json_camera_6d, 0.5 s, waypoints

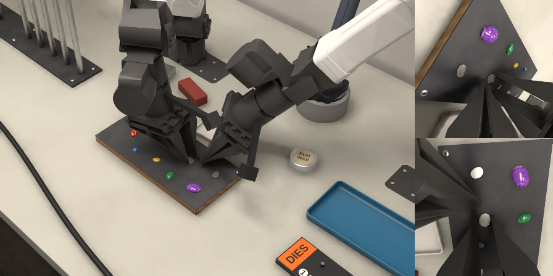R -32 28 1107, 17 77 62, -57 59 -58, 20. L -3 35 1095, -63 45 63, -74 -59 -33, 0. Camera 816, -1 -72 -69
{"right": {"position": [-0.032, 0.028, 1.107], "rotation": [0.806, 0.256, -0.534, -0.568, 0.588, -0.575], "gripper": 0.020}, "left": {"position": [-0.003, 0.035, 1.095], "rotation": [-0.228, 0.675, -0.702, -0.740, -0.589, -0.326], "gripper": 0.000}}

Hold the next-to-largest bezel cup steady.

{"right": {"position": [-0.032, 0.029, 1.109], "rotation": [0.805, 0.259, -0.533, -0.567, 0.597, -0.567], "gripper": 0.021}, "left": {"position": [-0.004, 0.035, 1.095], "rotation": [-0.229, 0.674, -0.702, -0.739, -0.590, -0.325], "gripper": 0.000}}
